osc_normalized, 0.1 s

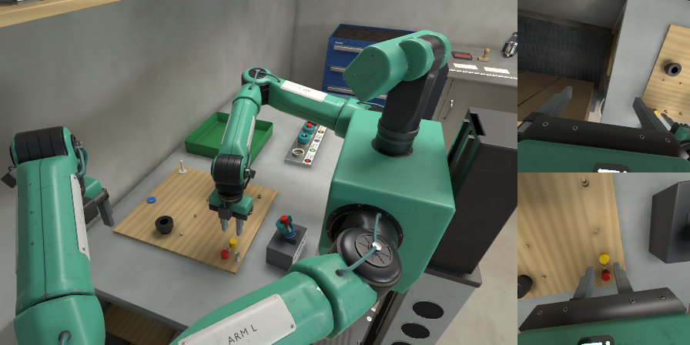R 402 42 85, 0 -1 -100, -100 3 0, 34. L 570 341 278, 1 0 -100, 0 -100 0, 110. Camera 118 619 767, 27 -75 -60, -94 -35 2

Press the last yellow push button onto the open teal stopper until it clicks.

[-0.001, 0.000, -0.073, 0.000, 0.000, 0.000, 0.38, 0.000, 0.000, 0.000, 0.000, 0.000, 0.000, -1.00]
